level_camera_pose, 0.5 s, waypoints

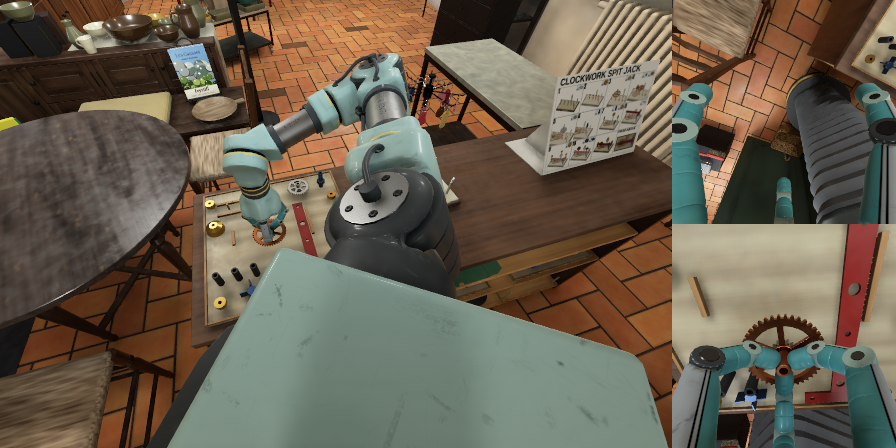R -170 572 407, -1 100 0, 95 1 -31, 8, tips 0 -12 132, 10 6 132, -10 6 132. L -456 278 21, 0 100 0, 32 0 95, 142, tips 0 82 147, 71 -41 147, -71 -41 147. Base. Head -71 53. Camera 652, 0 80 60, 100 0 0
R458643352499600500595501469008t500500500i500500500m500500500 L386569255500600500532500595142t500500500i500500500m500500500 B500500500 E500500

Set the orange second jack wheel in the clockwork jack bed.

R481635363500600500596500471000t500509494i489493491m511494492
